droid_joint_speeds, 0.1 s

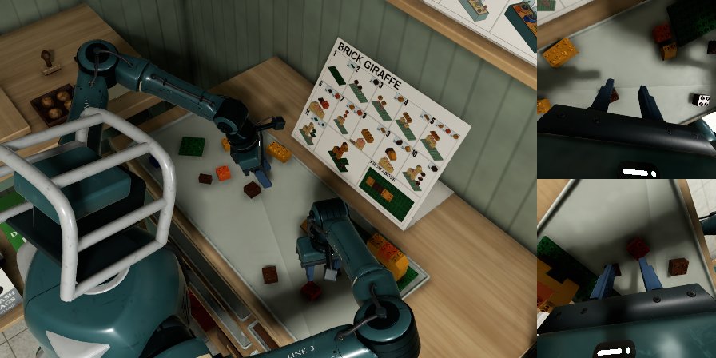R joints 106 22 -113 99 -77 71 1, 442 -61 64, 0 0 -100, -94 34 1, 43. L joints 119 54 -124 114 93 -55 26, 477 211 103, 30 -19 -94, -52 -85 1, 43. Torso joints 336. Base. Camera -1 -532 1140, 35 54 -77, 83 -55 -1

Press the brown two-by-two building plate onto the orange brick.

[-0.07, -0.11, 0.02, -0.30, 0.04, 0.03, -0.18, 0.61, -0.08, 0.78, 0.02, 0.33, -0.47, -0.22, 0.32, 0.61, 0.002, 0.000, 0.000, 0.00]
